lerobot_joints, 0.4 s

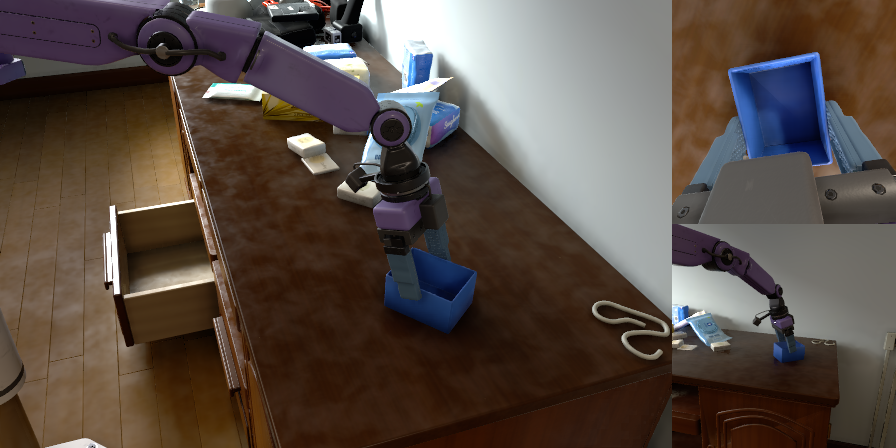R joints -15 -10 92 25 -11 47 38, 687 258 777, 30 -1 -95, -12 -99 -3, 77. Camera 880 -389 1317, -37 73 -57, 89 46 0
{"j1.pos": -15.1, "j2.pos": -9.6, "j3.pos": 92.1, "j4.pos": 25.1, "j5.pos": -10.9, "j6.pos": 47.4, "j7.pos": 38.1, "grip.pos": 82}

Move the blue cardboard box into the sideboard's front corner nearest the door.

{"j1.pos": -12.8, "j2.pos": -12.5, "j3.pos": 87.3, "j4.pos": 30.6, "j5.pos": -11.2, "j6.pos": 46.8, "j7.pos": 39.0, "grip.pos": 80}
